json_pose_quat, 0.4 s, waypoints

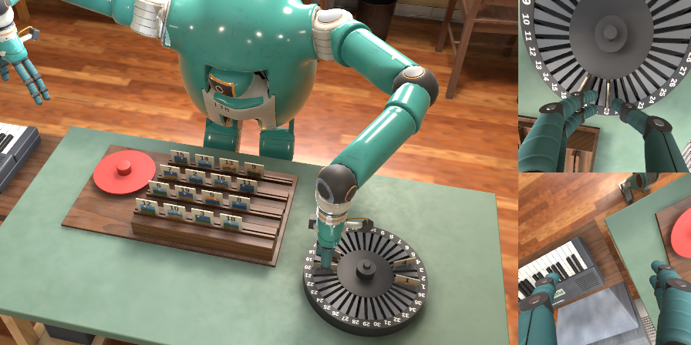R 273 -522 192, 0 0 -100, 48 88 0, 126, tips 0 -75 146, 12 74 147, -12 74 147. L 601 262 72, -4 0 -100, 100 1 -4, 19, tips 0 19 146, 12 -17 146, -12 -17 147. Base. Camera 1322 217 1039, -70 -9 -71, -14 99 0
{"right": {"position": [0.273, -0.522, 0.192], "rotation": [0.000, -0.248, -0.969, 0.001], "gripper": 0.126, "thumb": [0.000, -0.075, 0.146], "index": [0.012, 0.074, 0.147], "middle": [-0.012, 0.074, 0.147]}, "left": {"position": [0.601, 0.262, 0.072], "rotation": [0.015, -0.703, -0.711, 0.015], "gripper": 0.019, "thumb": [0.000, 0.019, 0.146], "index": [0.012, -0.017, 0.146], "middle": [-0.012, -0.017, 0.147]}, "base": [0.000, 0.000, 0.000]}

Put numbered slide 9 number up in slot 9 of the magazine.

{"right": {"position": [0.272, -0.522, 0.192]}, "left": {"position": [0.477, 0.175, 0.097], "rotation": [0.006, -0.720, -0.694, 0.012], "middle": [-0.012, -0.018, 0.147]}}
